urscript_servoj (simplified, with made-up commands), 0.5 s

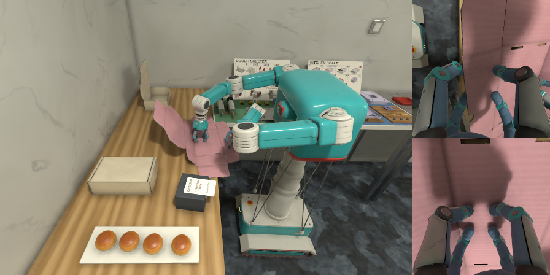R joints 81 15 -66 58 76 -89 -86, 539 -24 15, 0 0 -100, -80 60 0, 36, tips 0 -25 123, 25 0 123, 0 24 123, -25 0 123. L joints 84 23 -85 120 55 -97 -12, 369 32 23, 45 7 -89, 51 80 32, 51, tips 0 32 123, 33 0 124, 0 -33 123, -32 0 123. Torso joints 369. Base. Camera 500 903 692, 1 -81 -59, -100 -3 3
right: servoj([1.4212, 0.2574, -1.1558, 1.0068, 1.3289, -1.5576, -1.5005])
right: rq_move(183)
right: set_thumb([0.000, -0.025, 0.123])
right: set_index([0.025, 0.000, 0.123])
right: set_middle([0.000, 0.024, 0.123])
right: set_ring([-0.025, 0.000, 0.123])
left: servoj([1.4627, 0.4025, -1.4760, 2.0868, 0.9523, -1.6975, -0.2129])
left: rq_move(151)
left: set_thumb([0.000, 0.032, 0.123])
left: set_index([0.033, 0.000, 0.124])
left: set_middle([0.000, -0.033, 0.123])
left: set_ring([-0.032, 0.000, 0.123])
set_torso([0.369])
set_base([0.000, 0.000, 0.0000])

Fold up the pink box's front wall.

right: servoj([1.4072, 0.2477, -1.1677, 0.9915, 1.3194, -1.5421, -1.5063])
right: rq_move(184)
right: set_thumb([0.000, -0.024, 0.123])
right: set_index([0.024, 0.000, 0.124])
right: set_middle([0.000, 0.025, 0.124])
right: set_ring([-0.024, 0.000, 0.124])
left: servoj([1.4870, 0.5753, -1.2959, 1.9516, 1.1884, -1.5670, -0.5320])
left: rq_move(157)
left: set_index([0.030, 0.000, 0.123])
left: set_middle([0.000, -0.030, 0.123])
set_base([0.000, 0.000, 0.0004])
